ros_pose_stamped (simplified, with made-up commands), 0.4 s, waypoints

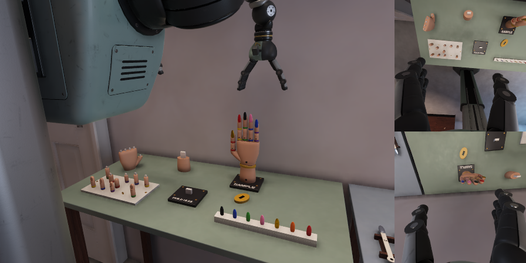R 641 -215 377, -1 0 -100, 0 100 0, 126, tips 0 -75 145, 23 74 147, 0 74 147, -23 74 147. L 461 159 449, 0 0 -100, 0 -100 0, 126, tips 0 76 145, 23 -74 147, 0 -74 147, -23 -74 147. Base. Camera -252 -393 473, 86 42 -27, 43 -90 -5
right_pose: {position: {x: 0.6411, y: -0.2151, z: 0.3772}, orientation: {x: 0.000, y: -1.000, z: -0.001, w: 0.003}}
right_gripper: {position: 0.1261}
right_thumb: {thumb_x: 0.0000, thumb_y: -0.0753, thumb_z: 0.1451}
right_index: {index_x: 0.0230, index_y: 0.0736, index_z: 0.1467}
right_middle: {middle_x: 0.0000, middle_y: 0.0736, middle_z: 0.1467}
right_ring: {ring_x: -0.0230, ring_y: 0.0736, ring_z: 0.1467}
left_pose: {position: {x: 0.4606, y: 0.1589, z: 0.4491}, orientation: {x: -1.000, y: 0.000, z: 0.002, w: 0.002}}
left_gripper: {position: 0.1261}
left_thumb: {thumb_x: 0.0000, thumb_y: 0.0757, thumb_z: 0.1449}
left_index: {index_x: 0.0230, index_y: -0.0740, index_z: 0.1466}
left_middle: {middle_x: 0.0000, middle_y: -0.0740, middle_z: 0.1466}
left_ring: {ring_x: -0.0230, ring_y: -0.0740, ring_z: 0.1466}
base: {forward: 0.0000, left: 0.0000, turn_left: 0.000}

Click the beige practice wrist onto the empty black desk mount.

right_pose: {position: {x: 0.6370, y: -0.2098, z: 0.3806}, orientation: {x: 0.000, y: -1.000, z: 0.000, w: 0.001}}
left_pose: {position: {x: 0.4564, y: 0.1643, z: 0.4501}, orientation: {x: -1.000, y: 0.000, z: 0.000, w: 0.000}}
base: {forward: -0.0010, left: 0.0008, turn_left: -0.002}
